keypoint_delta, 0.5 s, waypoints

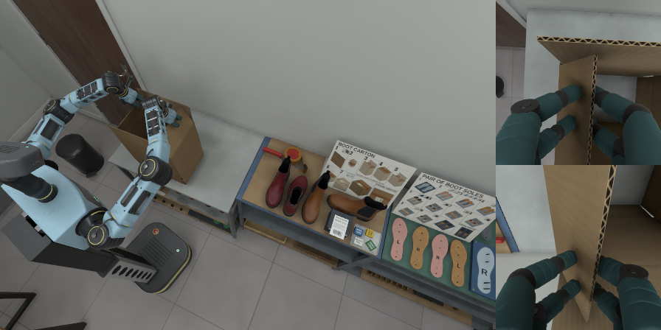R -362 1043 763, 13 94 30, -92 1 38, 0, tips 18 -8 130, 19 8 131, -19 12 133, -19 -5 130. L -567 1043 881, 10 95 30, 94 2 -35, 0, tips 19 12 131, 19 -4 130, -19 -9 129, -19 6 130. Base. Camera 1482, 0 89 45, 100 0 0

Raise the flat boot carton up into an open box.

R474515497508496522458483543t502482500i500514500m500512497r500482501 L525519475541490508495490533t500511499i500483501m500483503r500515501 B500500500
